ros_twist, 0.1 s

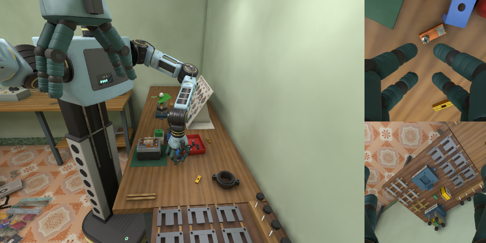R 400 -299 507, 0 0 -100, 18 98 0, 112, tips 19 -66 131, 19 66 131, -19 66 132, -19 -66 131. L 394 53 52, 0 0 -100, 56 83 0, 15, tips 19 16 131, 19 -16 131, -19 -16 131, -19 16 131. Base. Camera 659 -496 582, -36 80 -48, 90 43 3

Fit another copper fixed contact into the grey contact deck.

right_twist: {linear: {x: 0.000, y: 0.000, z: 0.000}, angular: {x: 0.00, y: 0.00, z: 0.00}}
right_gripper: {position: 0.112}
right_thumb: {thumb_x: 0.000, thumb_y: 0.000, thumb_z: 0.000}
right_index: {index_x: 0.000, index_y: 0.000, index_z: 0.000}
right_middle: {middle_x: 0.000, middle_y: 0.000, middle_z: 0.000}
right_ring: {ring_x: 0.000, ring_y: 0.000, ring_z: 0.000}
left_twist: {linear: {x: 0.000, y: -0.001, z: -0.059}, angular: {x: 0.00, y: 0.00, z: 0.00}}
left_gripper: {position: 0.016}
left_thumb: {thumb_x: 0.000, thumb_y: 0.000, thumb_z: 0.000}
left_index: {index_x: 0.000, index_y: 0.000, index_z: 0.000}
left_middle: {middle_x: 0.000, middle_y: 0.000, middle_z: 0.000}
left_ring: {ring_x: 0.000, ring_y: 0.000, ring_z: 0.000}
cmd_vel: {linear: {x: 0.000, y: 0.000}, angular: {z: 0.00}}
